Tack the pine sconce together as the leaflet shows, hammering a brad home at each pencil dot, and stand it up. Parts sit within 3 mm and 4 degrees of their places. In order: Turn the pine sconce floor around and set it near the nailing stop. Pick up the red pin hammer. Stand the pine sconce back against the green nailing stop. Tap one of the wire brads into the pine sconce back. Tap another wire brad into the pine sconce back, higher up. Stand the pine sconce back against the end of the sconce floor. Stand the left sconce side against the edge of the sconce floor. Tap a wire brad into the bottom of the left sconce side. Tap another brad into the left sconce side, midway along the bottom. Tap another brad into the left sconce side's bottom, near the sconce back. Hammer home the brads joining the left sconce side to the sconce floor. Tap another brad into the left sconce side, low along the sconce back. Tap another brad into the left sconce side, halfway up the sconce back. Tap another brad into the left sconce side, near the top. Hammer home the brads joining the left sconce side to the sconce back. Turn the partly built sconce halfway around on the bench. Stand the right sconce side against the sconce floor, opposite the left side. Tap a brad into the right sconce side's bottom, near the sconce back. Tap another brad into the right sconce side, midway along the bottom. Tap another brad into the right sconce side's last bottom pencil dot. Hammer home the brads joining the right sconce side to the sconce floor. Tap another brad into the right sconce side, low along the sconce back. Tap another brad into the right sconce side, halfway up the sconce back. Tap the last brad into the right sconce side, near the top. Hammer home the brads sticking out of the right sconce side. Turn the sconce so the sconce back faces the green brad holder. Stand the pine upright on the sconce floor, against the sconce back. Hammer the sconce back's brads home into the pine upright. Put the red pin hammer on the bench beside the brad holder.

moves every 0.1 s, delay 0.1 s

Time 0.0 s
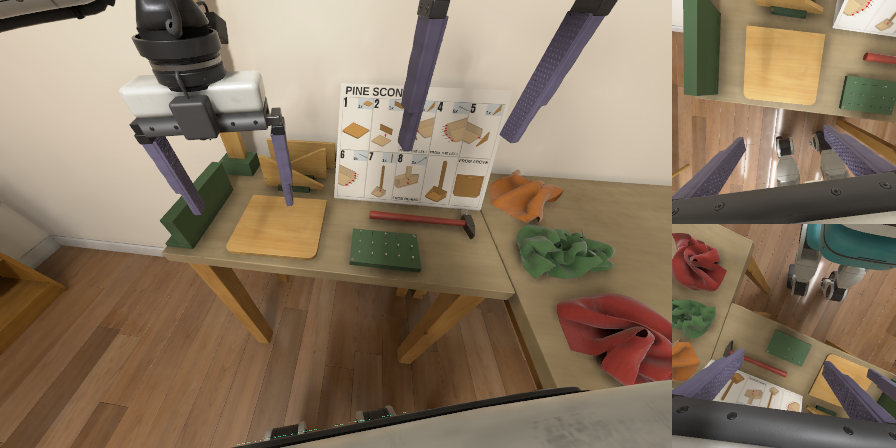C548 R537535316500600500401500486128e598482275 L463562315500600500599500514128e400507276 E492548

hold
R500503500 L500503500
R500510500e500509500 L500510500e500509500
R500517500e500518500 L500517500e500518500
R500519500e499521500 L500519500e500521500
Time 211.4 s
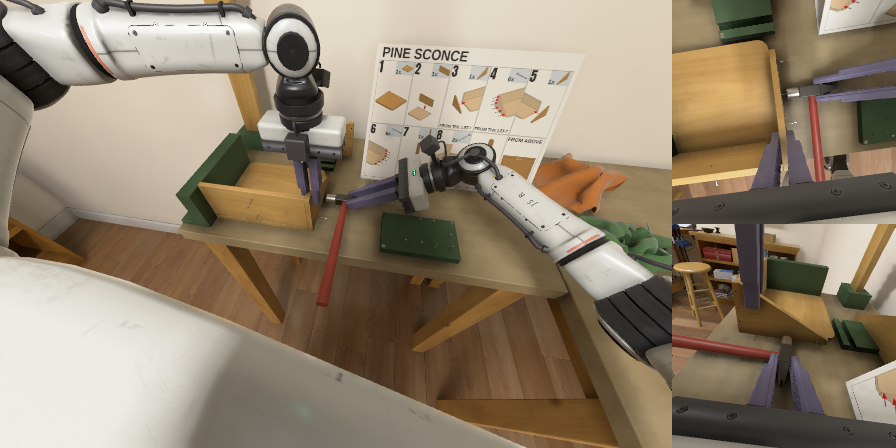C552 R507600346415551514516501599020e590566266 L486587333500600500598500482010e412518317 E520552

hold
R505500500 L499501500
R537500497500500501500 L498502500
R566500494 L497503500
R551500495 L497504500
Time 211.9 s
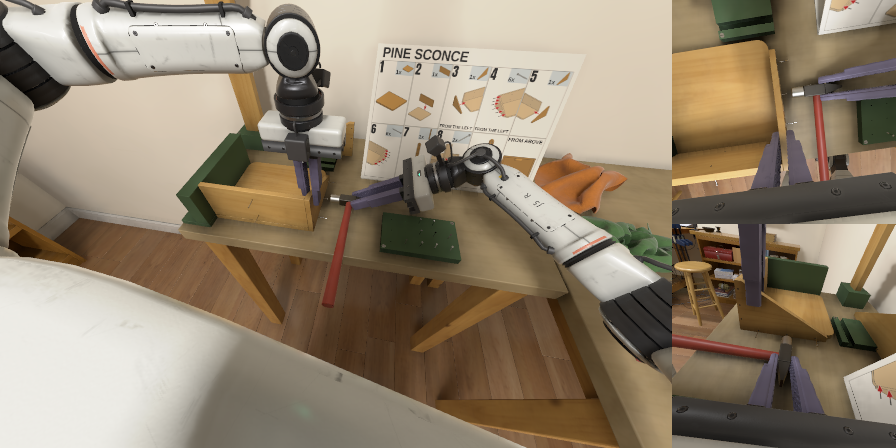C552 R514601346415550514516500599020e593566264 L487587333501600500598499482010e413518317 E520552

R516500498 L497504500500501500500
R500500500
R500500500500500500500
hold
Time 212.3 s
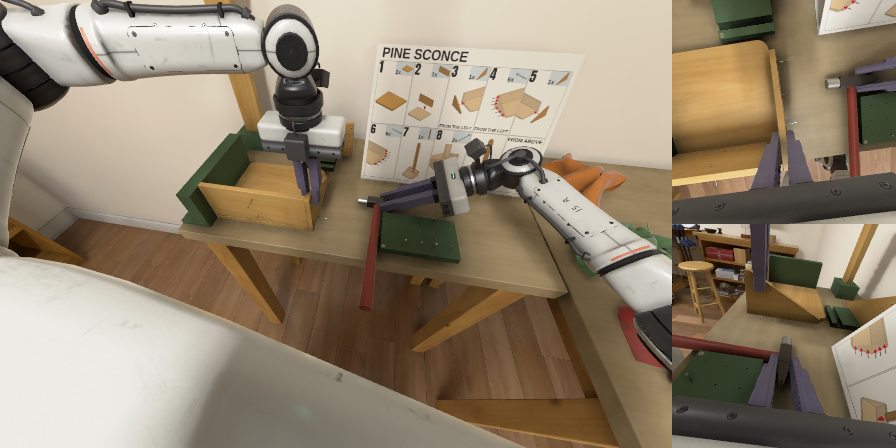C552 R526601344414550514516500599020e598565261 L486587333501600500598499482010e412519317 E520552

R490500501
R445500506
R409500509
R457500503
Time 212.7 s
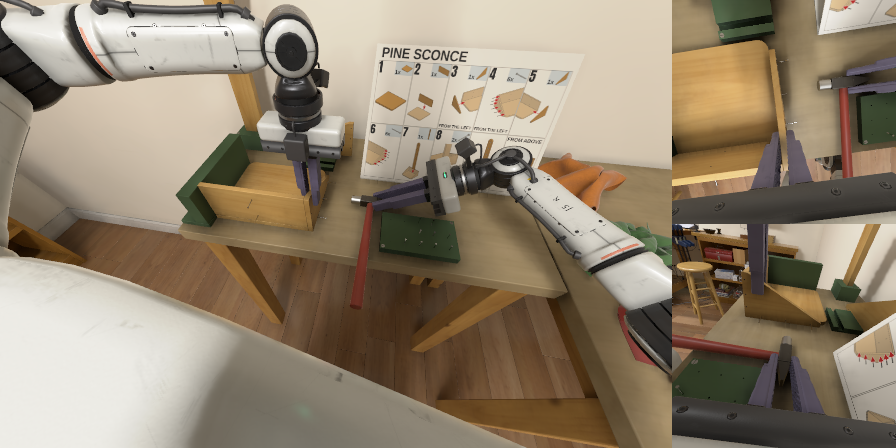C552 R516601346414550514516500599020e594566264 L486587333500600500598500482010e411519317 E520552

R528500497
R552501496
R555500495
R531500497
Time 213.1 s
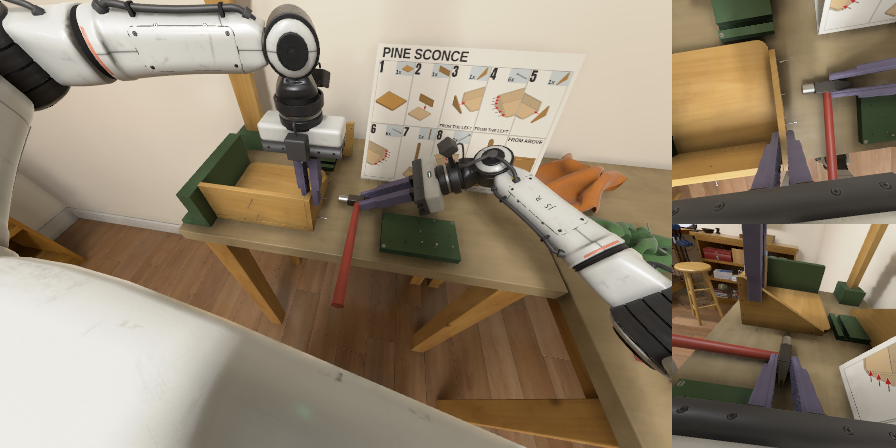C552 R518601345414550514517500599020e595566263 L486587333500600500598500482010e412519317 E520552

R510500500
hold
hold
hold
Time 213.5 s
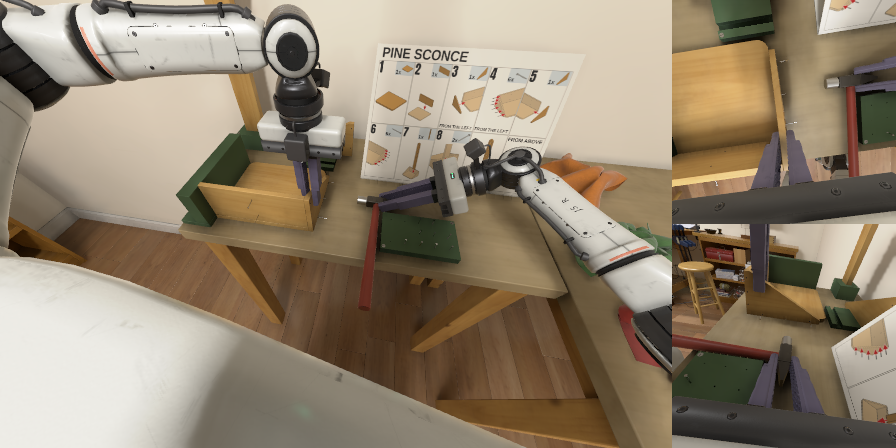C552 R526601344414550514516500599020e598566261 L486587333501600500598499482010e412519317 E520552

hold
R445500506
R404500509
R452500503
R500500500499500500500 L500500500500500500500
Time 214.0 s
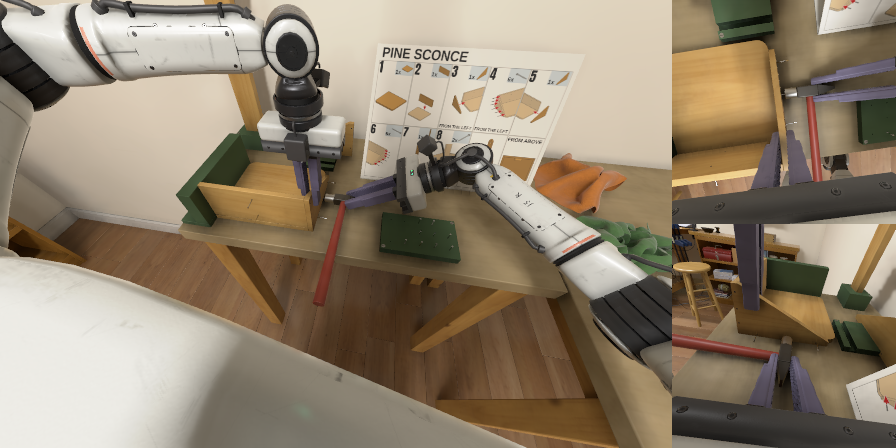C552 R507600346415551514516500599021e589567267 L486587333501600500598499482010e412519317 E520552

hold
hold
hold
hold
R505500500
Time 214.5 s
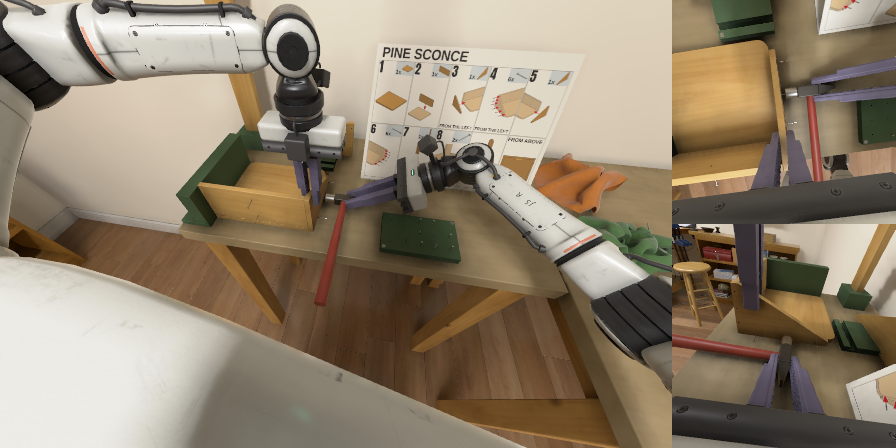C552 R506601346415551514516501599020e589566267 L486587333500600500598500482010e412518317 E520552

R537500497500500501500 L498502501
R566500494 L497503501500501500500
R551500495 L497504501
R516500498
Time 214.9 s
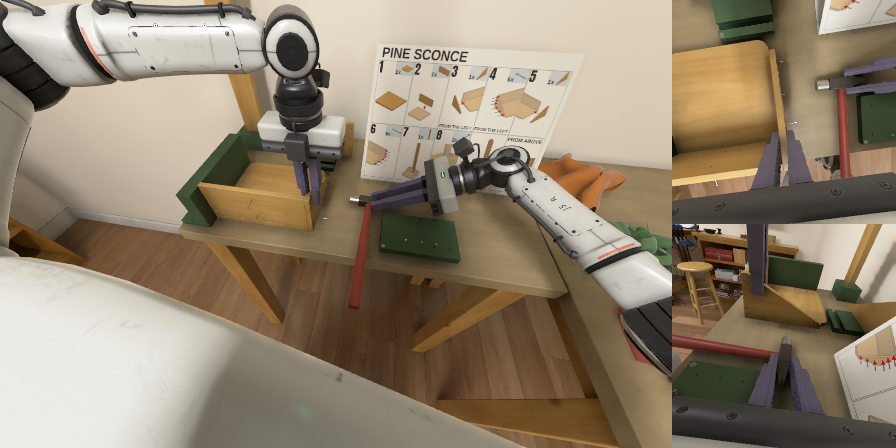C552 R524601345414550514516500599020e595566263 L486587333500600500598500482010e412519317 E520552

hold
hold
R500500500
hold
R470500503
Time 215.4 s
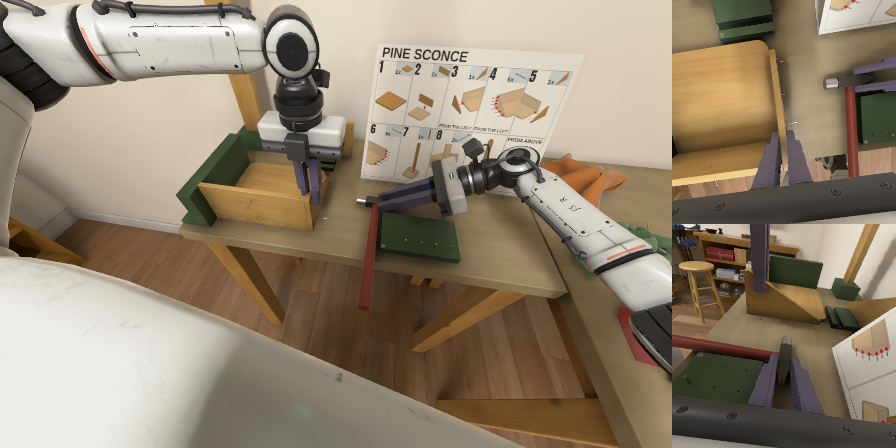C552 R525601344414550514516500599020e597566262 L486587333500600500598500482010e412519317 E520552

R417500509
R424500507
R498500499
R496501500499499501500 L500500501500500500500
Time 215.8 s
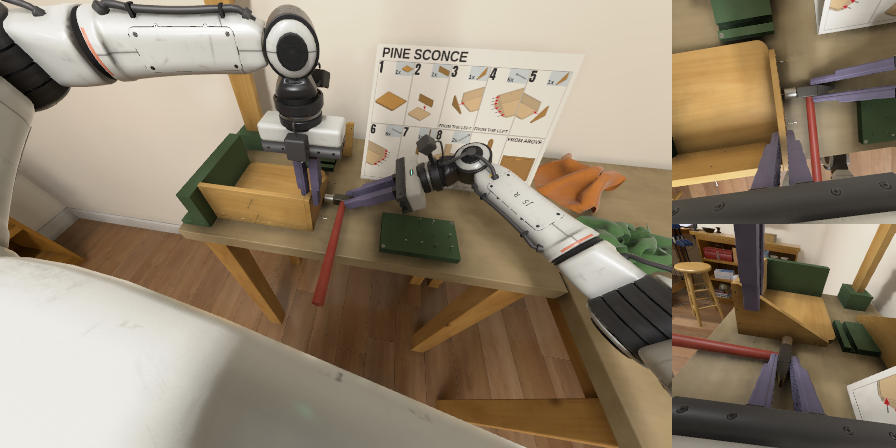C552 R507600347415551514516500599021e590566267 L486587333501600500598500482010e413519317 E520552

R496500500
hold
hold
hold
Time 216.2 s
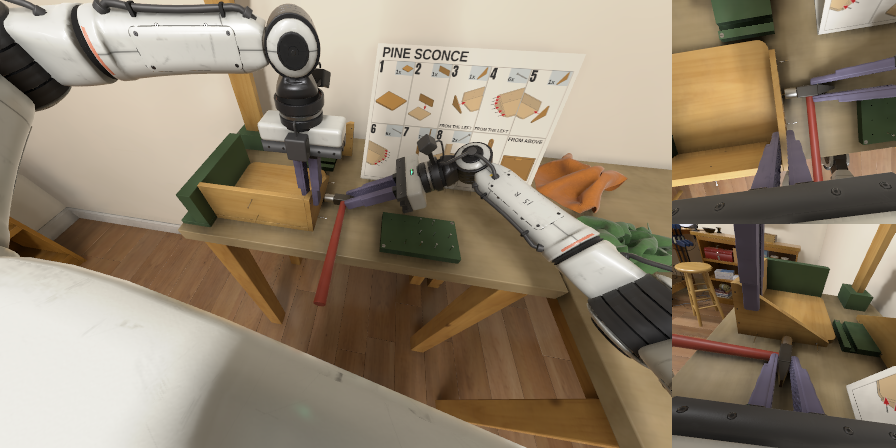C552 R506600346415550513515501599020e589566267 L486587333500600500598500482010e412519317 E520552

R536500496500501501500 L498502500
R567500493 L497504500
R553500495
R516500499
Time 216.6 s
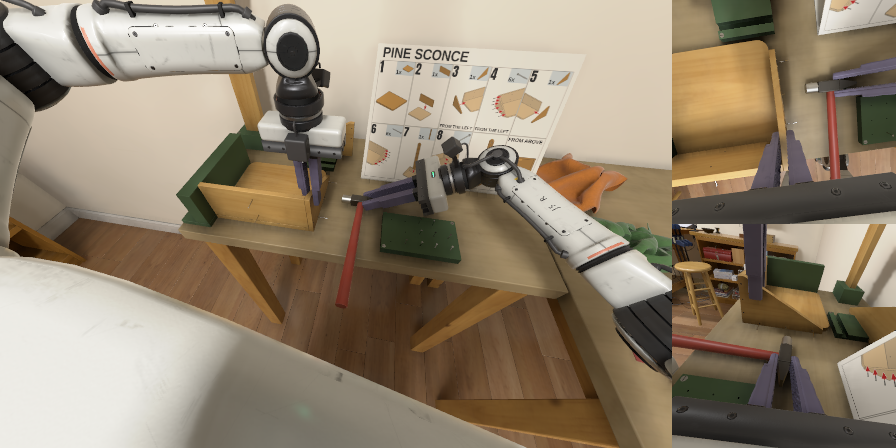C552 R520601345414550514517500599020e596567262 L486587333501600500598499482010e412519317 E520552

hold
hold
hold
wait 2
R501501500
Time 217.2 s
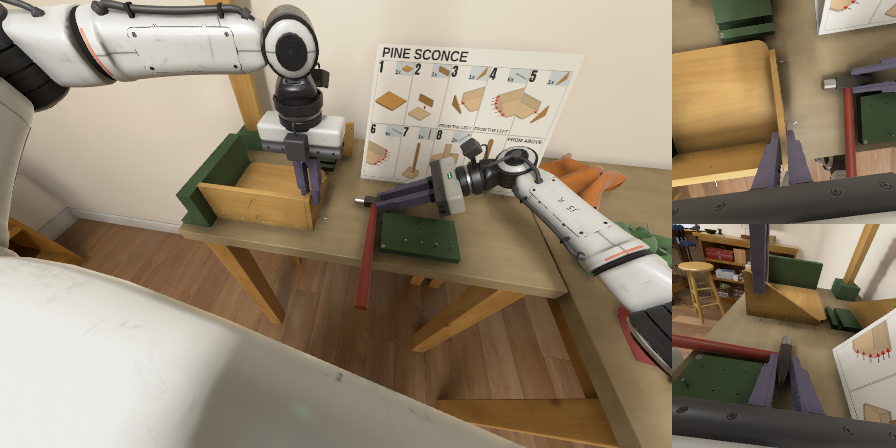C552 R524601345414550514516501599020e597566262 L486587333501600500598499482010e412519317 E520552

hold
hold
hold
R447501506
R407501509
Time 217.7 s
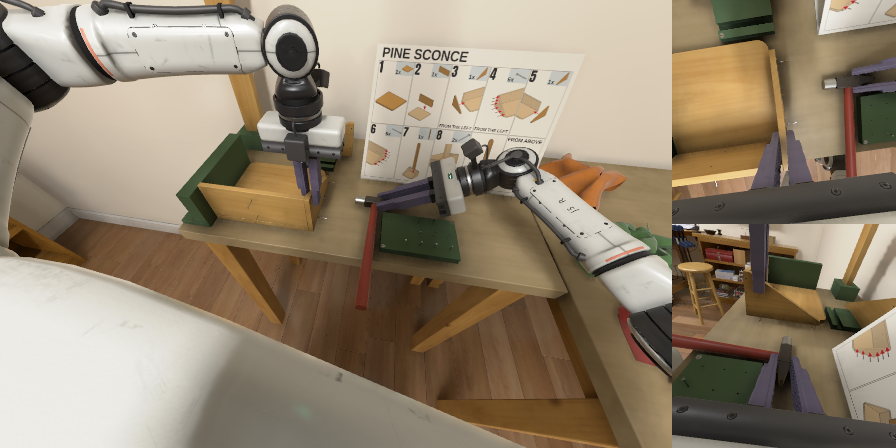C552 R525601345414549514517501599020e597566261 L486587333501600500598499482010e412519317 E520552

R452501503
R500500500499500500500 L500500500500500500500
hold
hold
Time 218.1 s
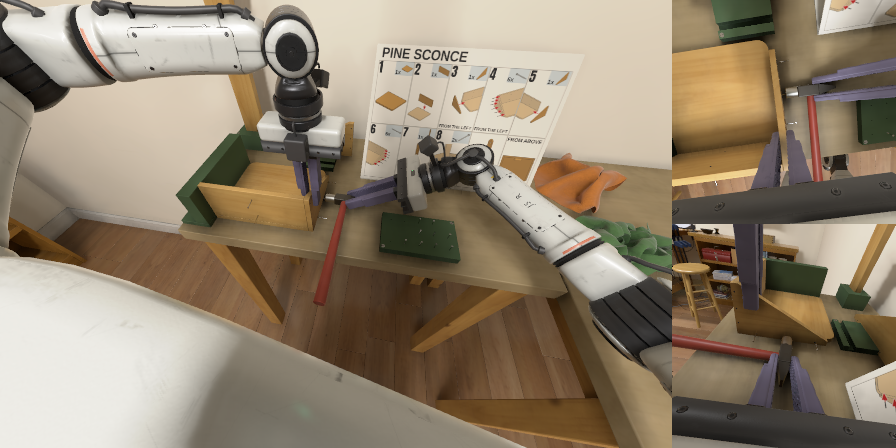C552 R506601346414550514516501599020e589567266 L486587333500600500598500482010e412519317 E520552

R499500500
hold
hold
R522500498 L499501501
R557500494500500501500 L497503501500501500500
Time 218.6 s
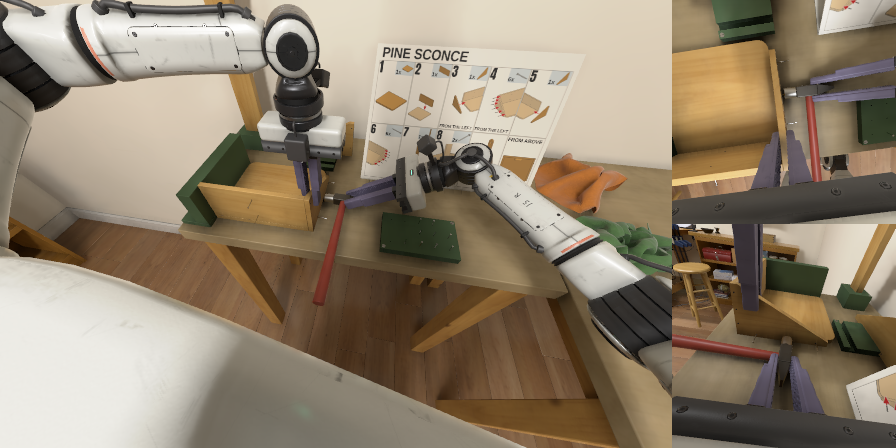C552 R506601346415550514516501599020e589567267 L486587333501600500598499482010e412519317 E520552

R559500494500500501500
R527500497
R503500500 L497504501
hold
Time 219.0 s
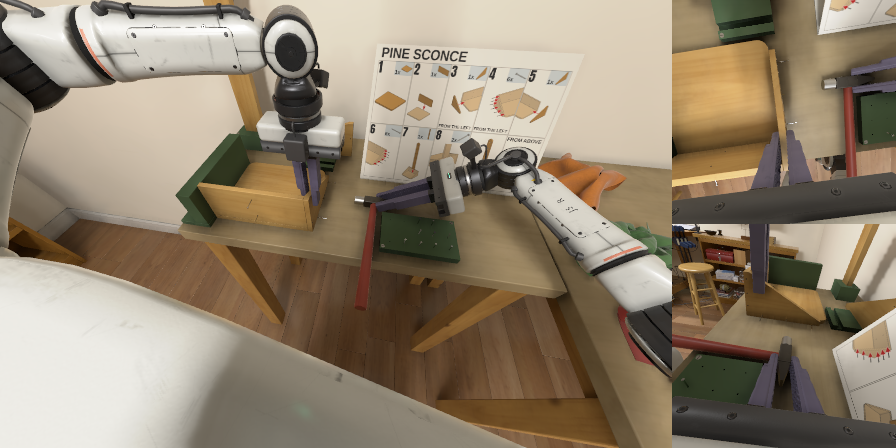C552 R524601345414549514516501599020e597566262 L486587333501600500598499482010e412519317 E520552

R499500501
R467500504
R417500509
R433500506
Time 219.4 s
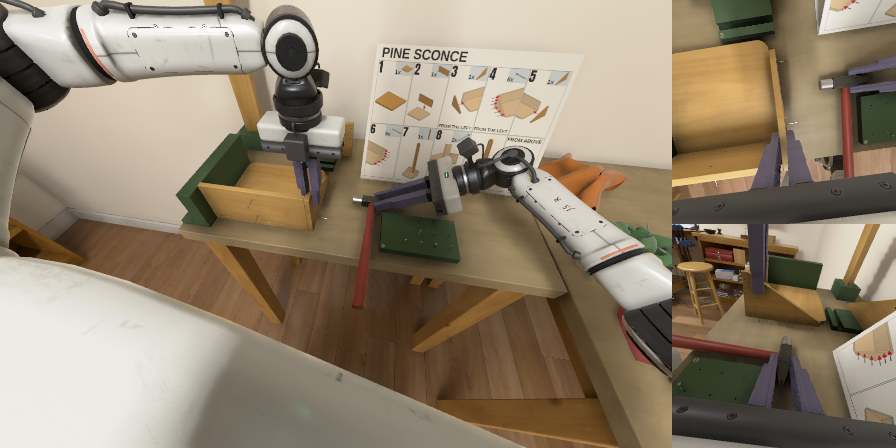C552 R519601345414550514516501599020e594567263 L486587333501600500598499482010e411519317 E520552

R505500499
R495501500499499501500 L500500501500500500500
hold
hold
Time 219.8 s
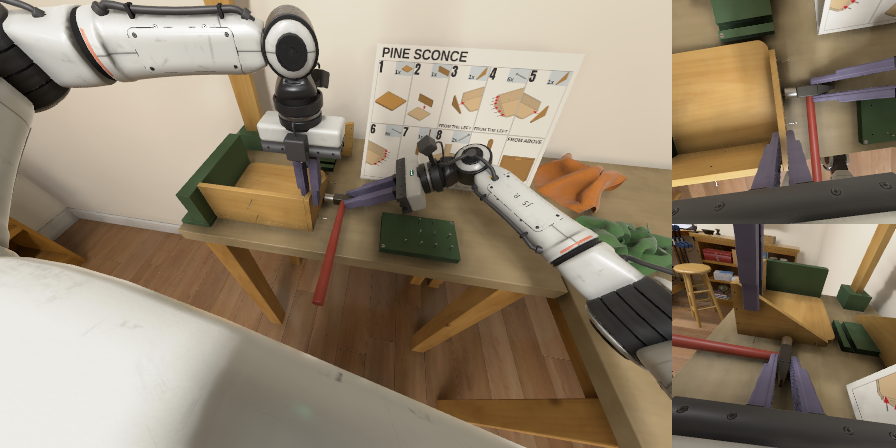C552 R505601347414550513516501599020e588567267 L486587333500600500598500482010e412519317 E520552

hold
hold
R535500496 L498502500
R566500493500501501500 L497503500
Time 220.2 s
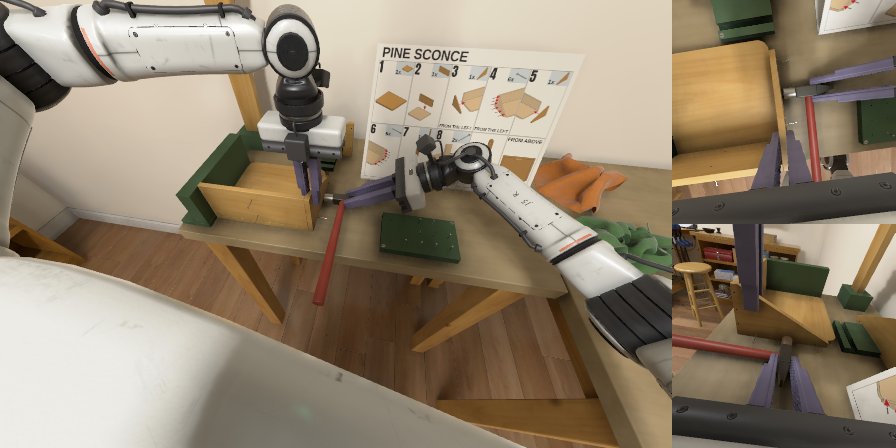C552 R506600346414550513515501599020e588567267 L486587333501600500598499482010e412519317 E520552

R552500495 L496504501
R516500498
R501500500
hold
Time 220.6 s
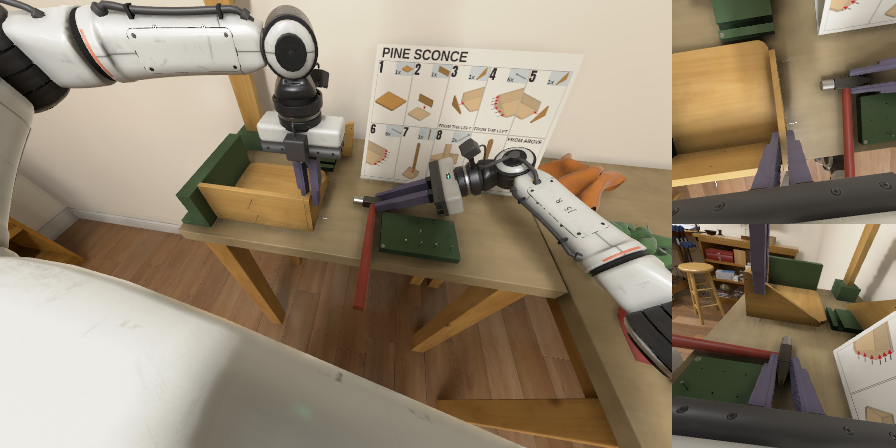C552 R524601344414549514516501599020e597567262 L486587333501600500598499482010e412519317 E520552

hold
hold
R478500503
R457500505
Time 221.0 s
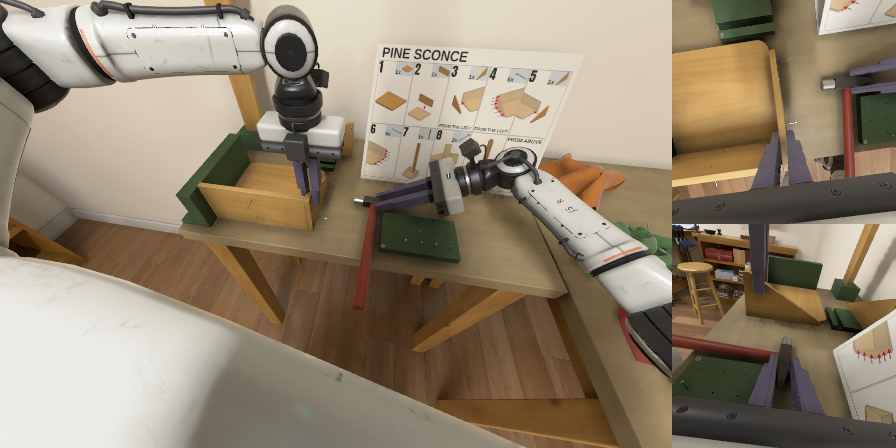C552 R523601345414550514517501599020e597567262 L486587333501600500598499482010e412519317 E520552

R455500505
R466500503
R476500502
R483500502500500501500
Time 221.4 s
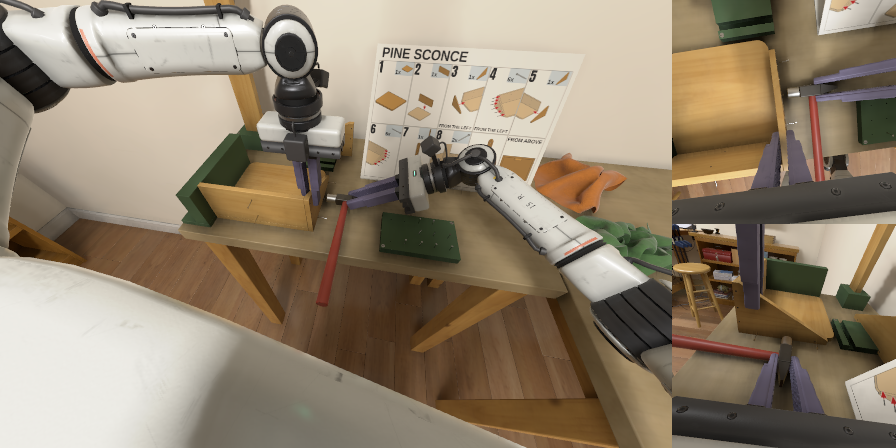C552 R506601346414550514516500599020e589567266 L486587333501600500598499482010e412519317 E520552

R485500502500500503500
R480499502500500504500
R475499502501501504500
R470498502501500505500
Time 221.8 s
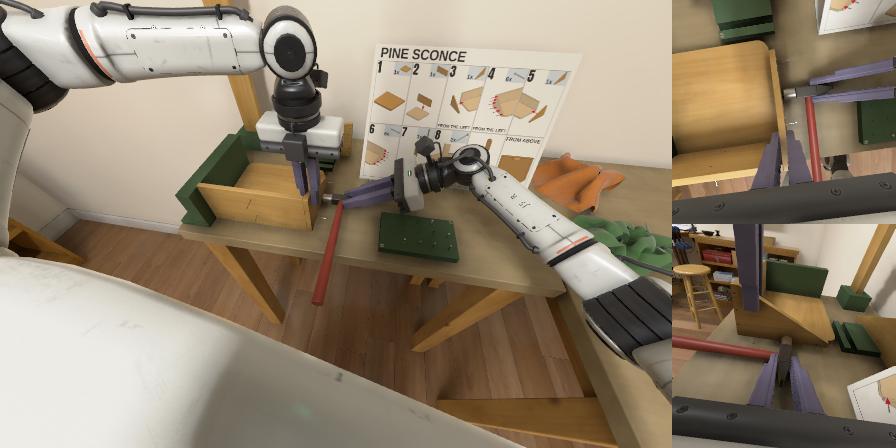C552 R504601347414549514516501599020e587568267 L485587333500600500598500482010e411519317 E520552

R469498502 L497504500
R469498502
hold
hold
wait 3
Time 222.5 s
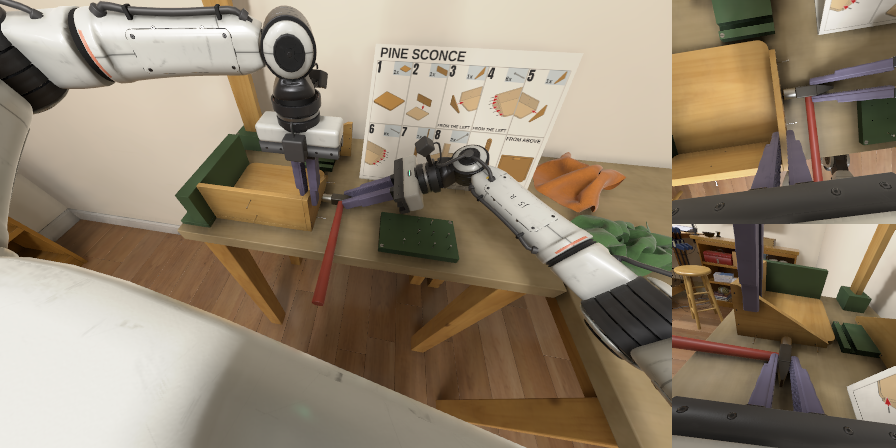C552 R504601347414548514516501599020e587568267 L485587333500600500598500482010e410519317 E520552

R469498502 L497504501
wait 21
R471499501
R478499501500501502500
R488499501500501501500
R499499500500500500500
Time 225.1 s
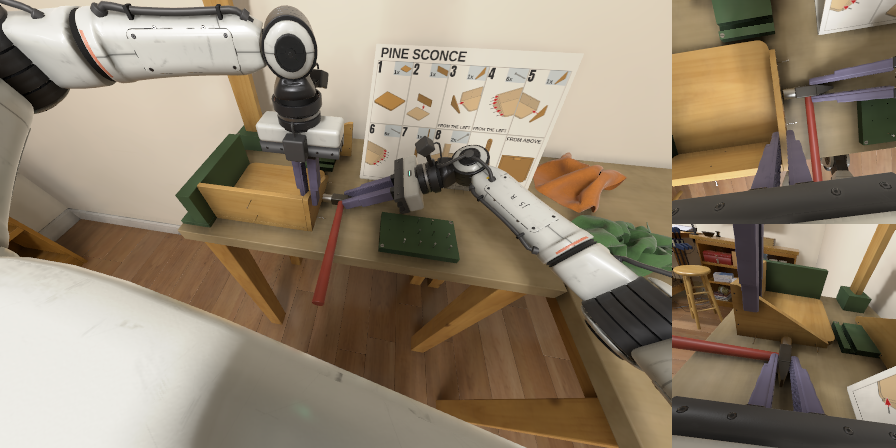C552 R504600347414549514516500599020e587568267 L485587333500600500598500482010e411519317 E520552

R511497499499500500500
R525495497 L496504500
R532494496
R520495497499500500500
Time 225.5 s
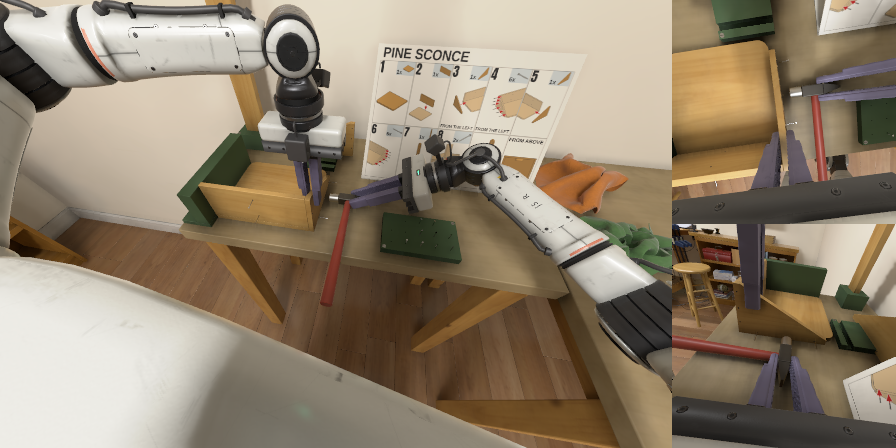C552 R511599346414550514517500599020e592567265 L486587333501600500598499482010e412519317 E520552

L497504500
hold
L497504500
R496501501 L496504500
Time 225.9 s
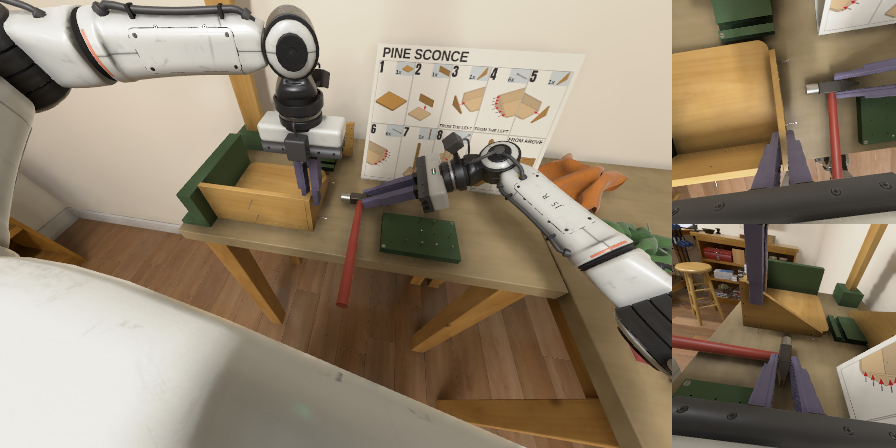C552 R516598345415550514517500599020e594566263 L486587333501600500598499482010e412519317 E520552

R481505503499501501500
R467508503
R469505503
R480501502500501501500
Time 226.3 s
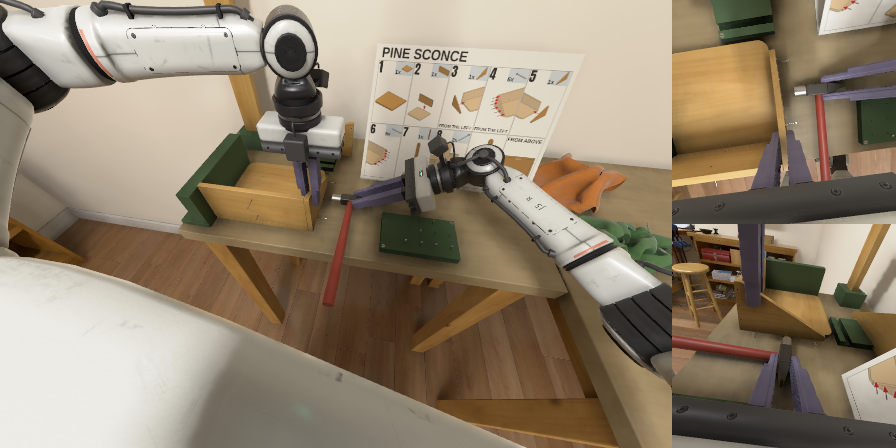C552 R508600346414550515518500598020e591568265 L486587333501600500598499482010e412519317 E520552

R486500501500501502500
R481500502500500503500
R476500502500500504500
R470499502501500505500 L497504500
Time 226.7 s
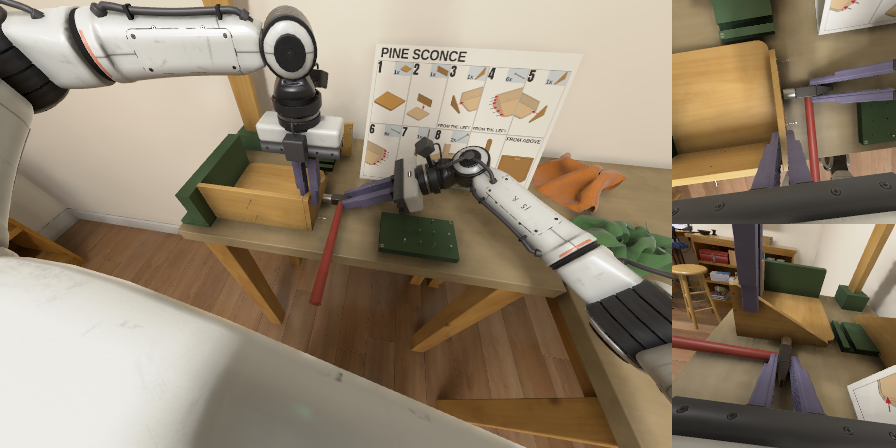C552 R504601347414549515518501598020e588568266 L485587333500600501598500482010e411519317 E520552

R469499502
L497504501
R469499502
hold
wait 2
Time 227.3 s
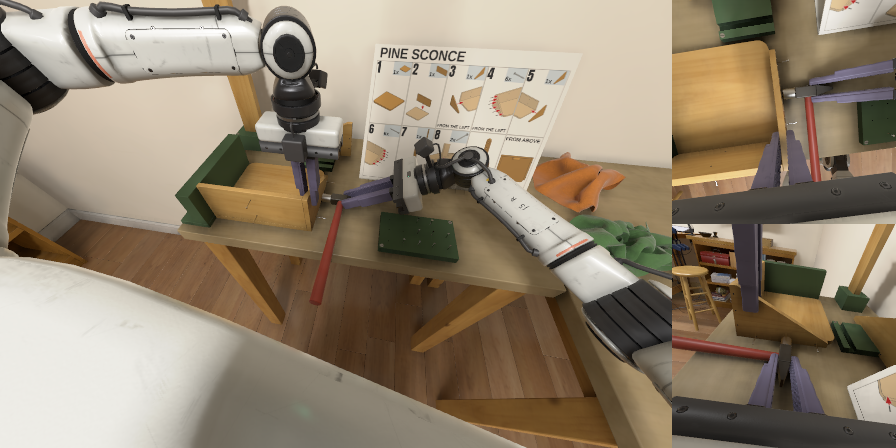C552 R504601347414548515518501598020e587568267 L485587333500600501598500482010e410519317 E520552

hold
R469499502 L497504500499501500500
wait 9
R471499501
R478500501500501502500
R488500501500501500500
R499499500500500500500
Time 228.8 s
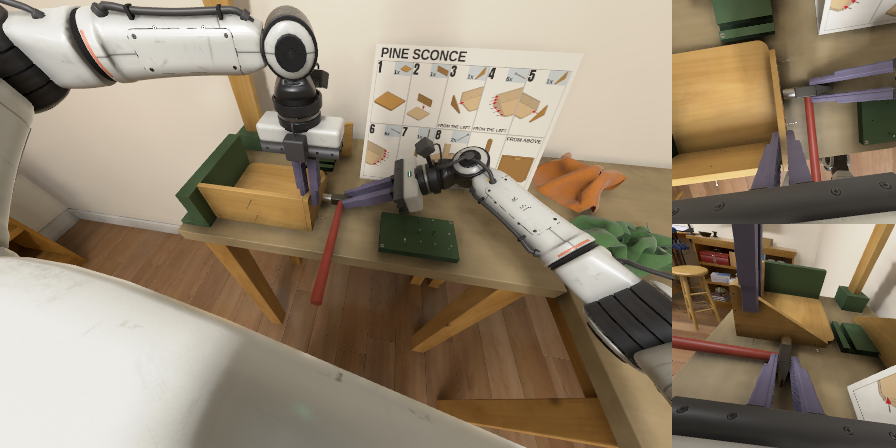C552 R504600347414549516518500598020e588568266 L485587333500600501598500482010e411519317 E520552

R511498499499500500500
R525495497 L496504500
R532493496
R520495498 L497504500
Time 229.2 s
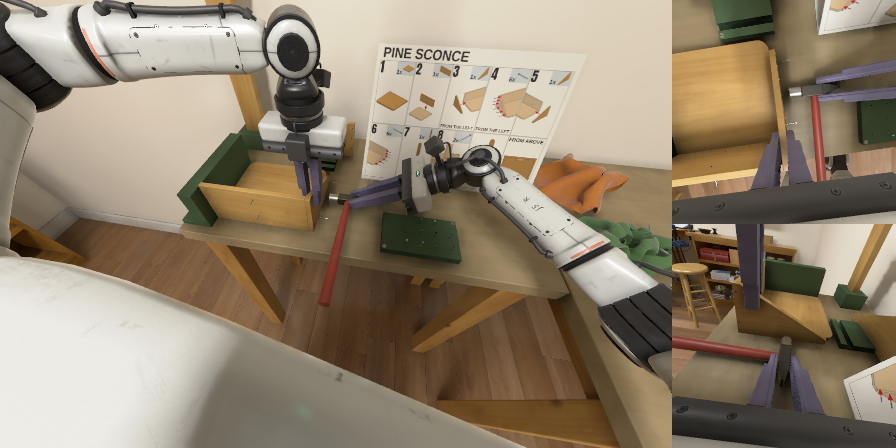C552 R510600346415550516518500598020e592567264 L486587333501600500598500482010e412519317 E520552

R506498499499500500500 L497504500
R500500500
L497503500
R500499501 L496503500
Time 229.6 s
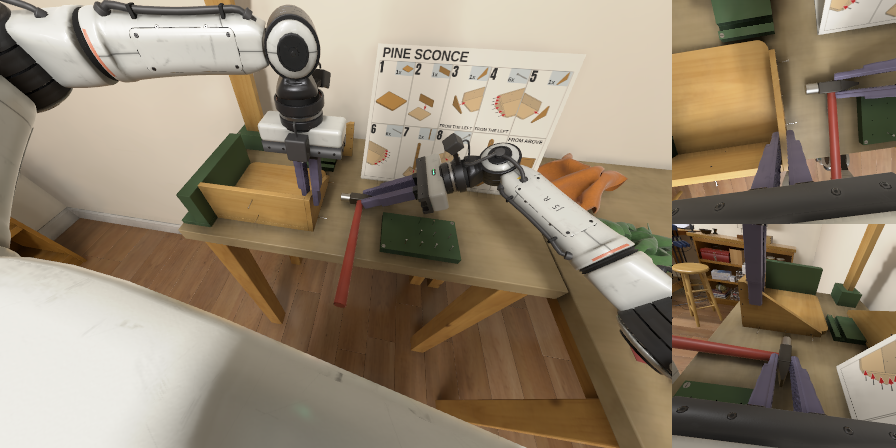C552 R516598345415550516518500598020e595567263 L486587333500600500598500482010e412519317 E520552

R509491500
R518486498
R520501497
R515517498
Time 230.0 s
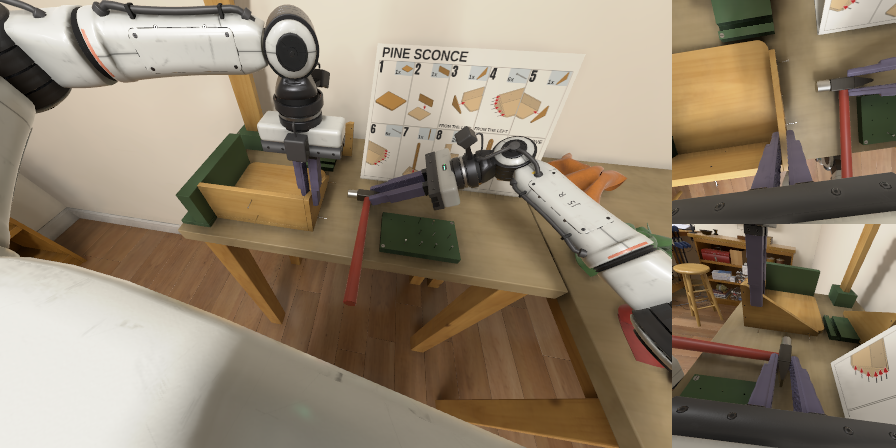C552 R521595345415550516518500598020e597565262 L486587333500600500598500482010e412519317 E520552

R507516499
R493505501499501500500
R447500506
R413500508
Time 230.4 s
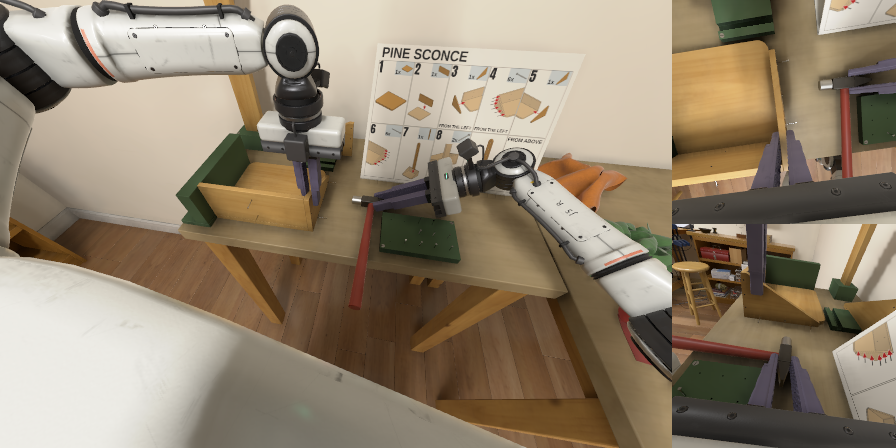C552 R520600345415550517519500598020e597567261 L486587333500600500598500482010e412519317 E520552

R459500503
R528500497
R551502496
R553500495
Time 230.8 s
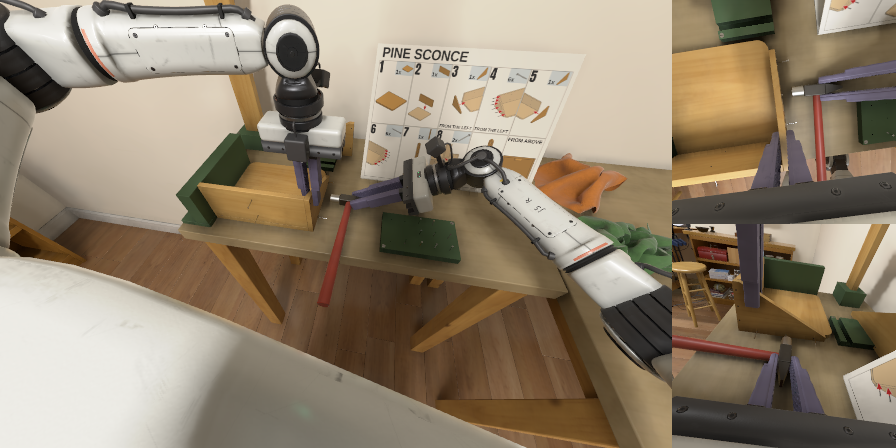C552 R513600345415550516519501598020e592568264 L486587333501600500598499482010e412519317 E520552

R531499497
R510500499
hold
hold
R469500504
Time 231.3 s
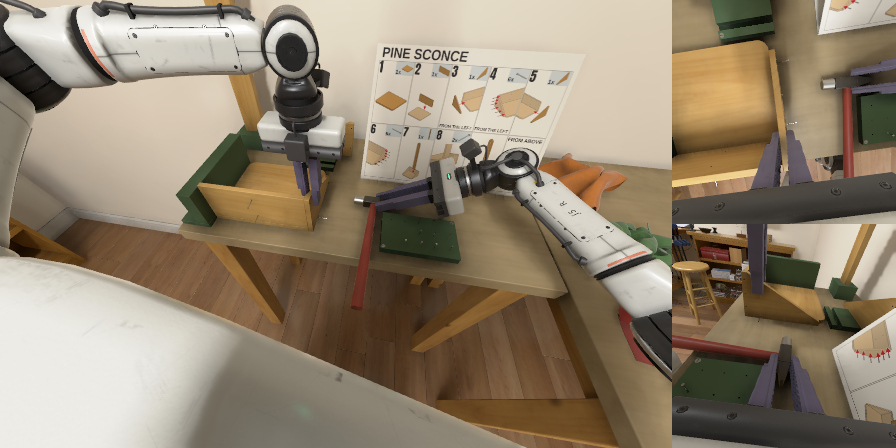C552 R524600344415550516519501598020e598567260 L486587333501600500598499482010e412519317 E520552

R442500506
R448499504500500500500
R473499502
R487500501
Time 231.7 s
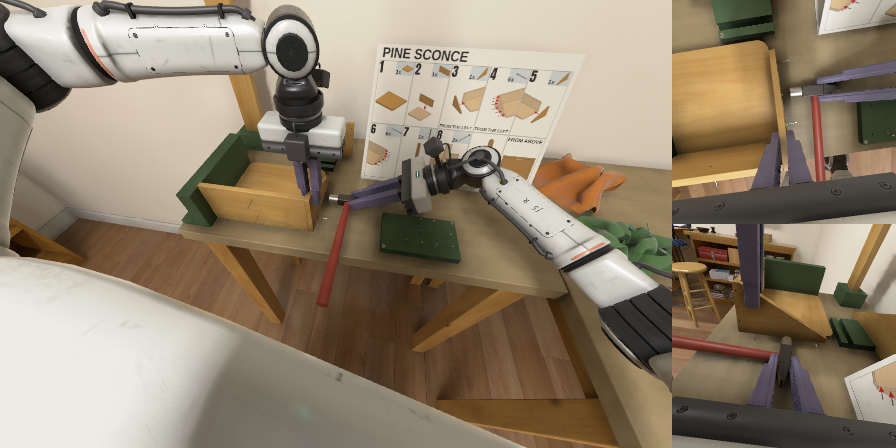C552 R507600346415550516519500598020e591568265 L486587333501600500598499482010e412519317 E520552

R491500501
R492500501
hold
hold
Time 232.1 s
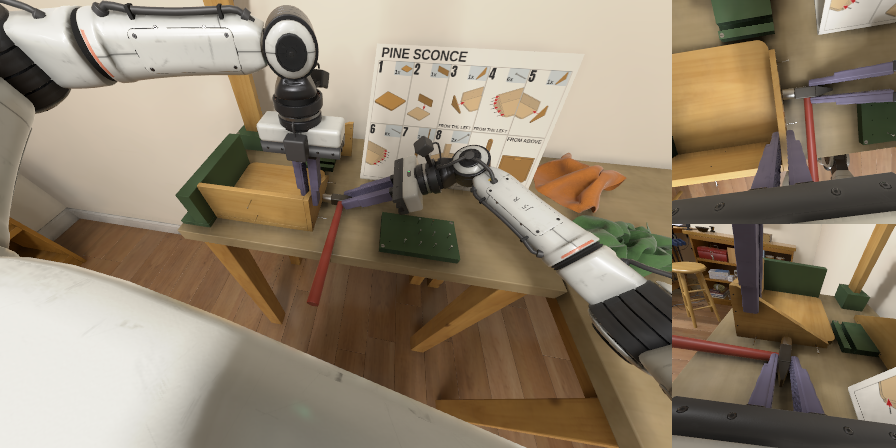C552 R504600346415550516519500598020e589568266 L486587333500600500598500482010e412519317 E520552

R498501500
R501502500
R497502500500500501500
R492501501500500501500
R486501501500500502500
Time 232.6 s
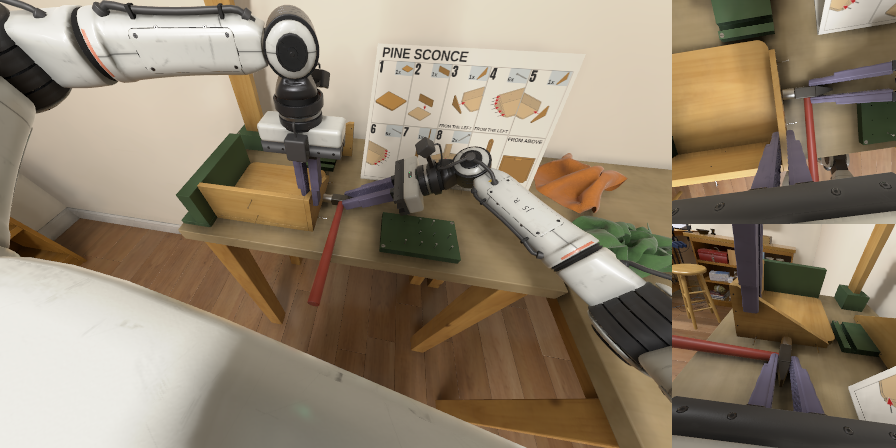C552 R504600346414549516519500598020e589568265 L486587333500600500598500482010e412519317 E520552

R481500501500500503500
R476500502501500504500
R472499502501500504500
R471499502 L497504501
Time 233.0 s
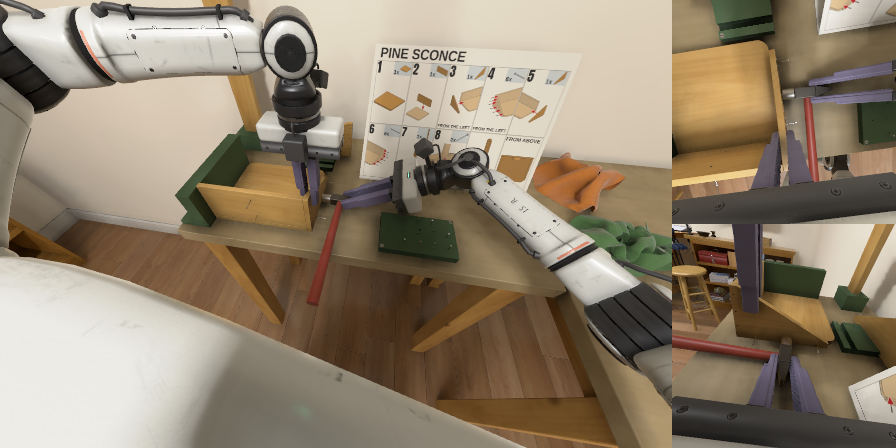C552 R503601347414548516519501598020e588569266 L485587333500600501598500482010e411519317 E520552

hold
R470499501
hold
hold
R470499502
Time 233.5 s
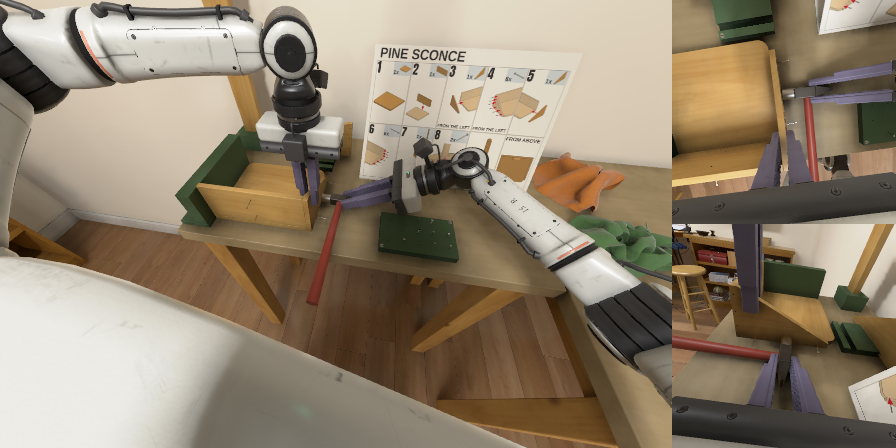C552 R503601347414549516519500598020e588569266 L485587333500600500598500482010e410519317 E520552

hold
R471499501 L497503501
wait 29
R473500501
R480500501500500502500
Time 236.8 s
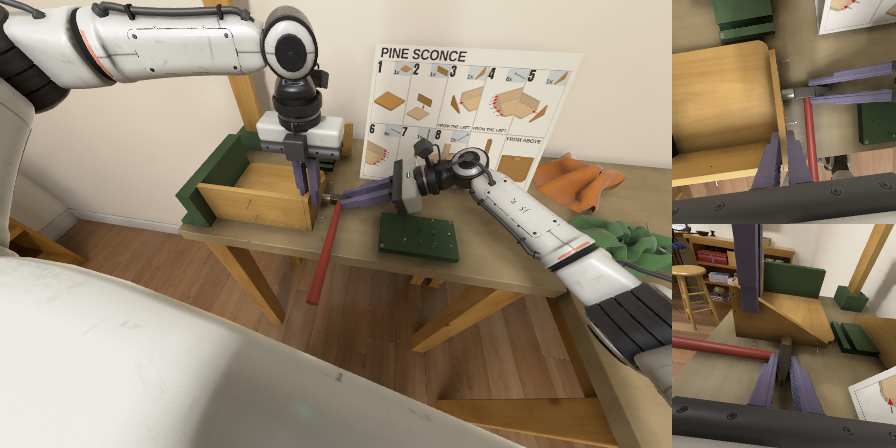C552 R503601347414548516519500598020e588569266 L485587333500600500598500482010e411519317 E520552

R490500500500500500500
R501499499
R513498499499499500500
R527496498499500499500 L496503500
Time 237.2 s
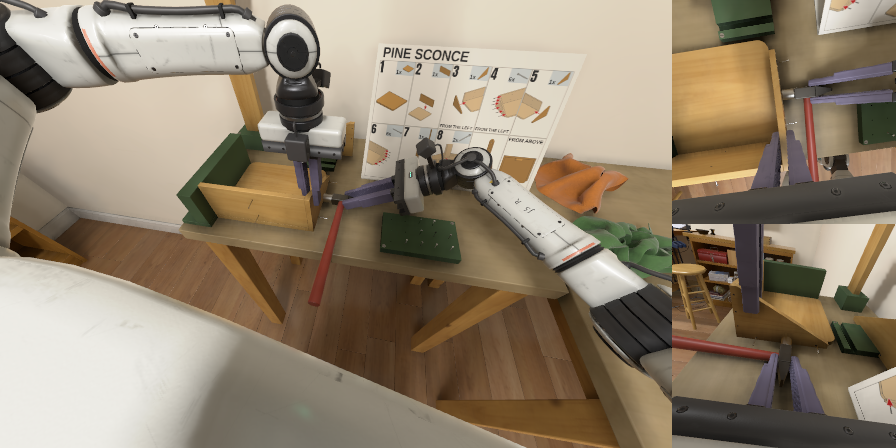C552 R505600346414549516519500598020e590569265 L486587333501600500598499482010e412519317 E520552

R532493497 L496503500
R520495498
hold
hold
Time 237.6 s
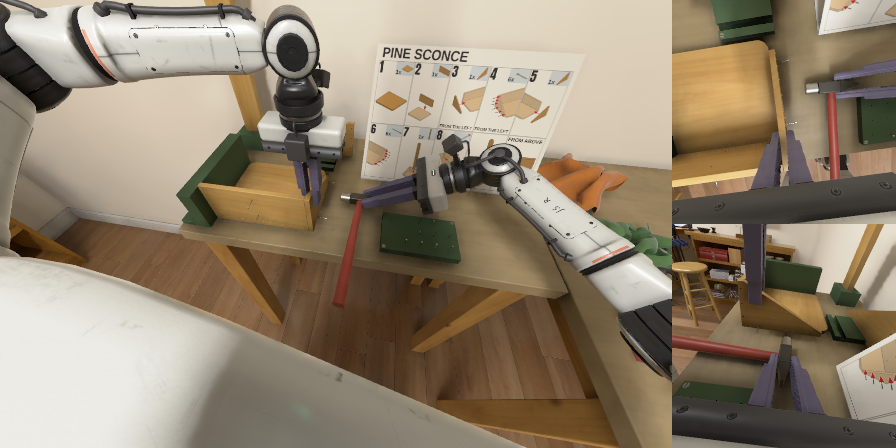C552 R516599345415550517519500598020e595567262 L486587333500600500598500482010e412519317 E520552

R498500500 L496503500
R499498501
R506490507499499501500
R514483514
R523489523499500500500
